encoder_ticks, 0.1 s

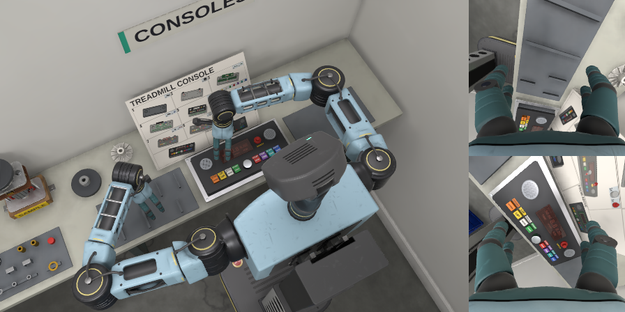R joints 86 12 -88 93 86 -91 111, 422 33 172, 0 0 -100, 87 -50 0, 112, tips 19 -66 131, 19 67 131, -19 66 131, -19 -65 131. L joints 65 87 -76 124 -97 82 55, 368 345 124, -1 0 -100, 96 29 -1, 112, tips 18 66 131, 19 -66 131, -19 -66 131, -19 66 131. Torso joints 678. Base. Camera -118 263 1435, 34 -17 -92, -45 -89 0
3031,2184,1042,3106,3030,1015,3311,112,19,-66,131,19,67,131,-19,66,131,-19,-65,131,2786,3032,1182,3463,940,2977,2671,112,18,66,131,19,-66,131,-19,-66,131,-19,66,131,678,0,0,2048

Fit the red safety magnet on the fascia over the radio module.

3030,2188,1042,3110,3029,1015,3311,112,19,-66,132,19,66,131,-19,66,131,-19,-67,131,2786,3032,1182,3463,940,2977,2671,112,19,66,131,19,-66,131,-19,-66,131,-19,65,131,678,0,0,2048
